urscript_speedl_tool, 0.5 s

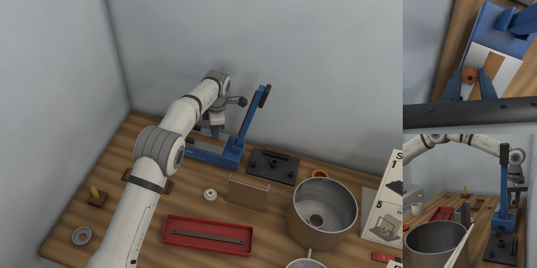R 39 968 814, 0 100 0, 8 0 -100, 27. Camera 1062, -1 77 64, 100 1 0

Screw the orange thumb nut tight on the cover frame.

speedl(in_tool([0.000, -0.001, 0.000, 0.00, 0.00, 1.52]), a=5)
rq_move(158)
